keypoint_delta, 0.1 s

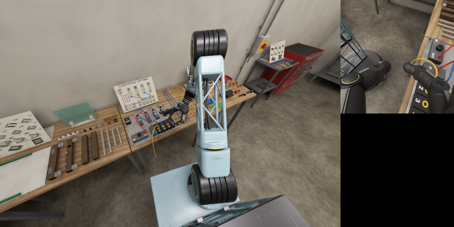R 22 726 545, -52 63 -58, -75 -1 66, 23, tips 0 -25 176, 30 125 157, 0 22 178, -30 125 157. Base. Head -17 49. Camera 1836, 0 75 66, 100 0 0

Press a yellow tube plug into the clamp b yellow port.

R446493481556491475549492447t500501500i500499500r500501500 E501500
